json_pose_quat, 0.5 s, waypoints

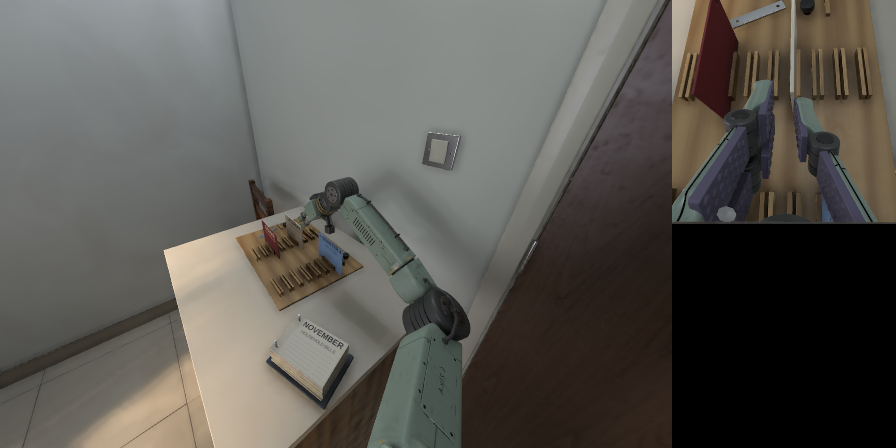R 902 259 164, 44 59 -67, 75 -66 -9, 14. Base. Camera 244 18 552, 85 17 -50, 20 -98 0
{"arm": {"position": [0.902, 0.259, 0.164], "rotation": [0.203, -0.840, -0.360, -0.352], "gripper": 0.014}, "base": [0.000, 0.000, 0.000]}

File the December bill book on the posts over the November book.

{"arm": {"position": [0.917, 0.271, 0.154], "rotation": [0.167, -0.832, -0.367, -0.380]}}
